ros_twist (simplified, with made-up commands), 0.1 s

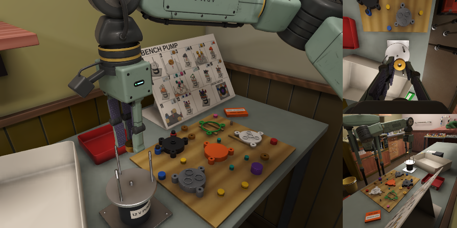R 568 292 990, 0 -1 -100, -93 -38 0, 27. Base. Camera 200 349 1237, 83 -31 -47, -36 -93 -2

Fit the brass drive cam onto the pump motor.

twist: {linear: {x: 0.009, y: 0.028, z: -0.012}, angular: {x: 0.00, y: 0.00, z: 0.00}}
gripper: {position: 0.017}
cmd_vel: {linear: {x: 0.000, y: 0.000}, angular: {z: 0.00}}
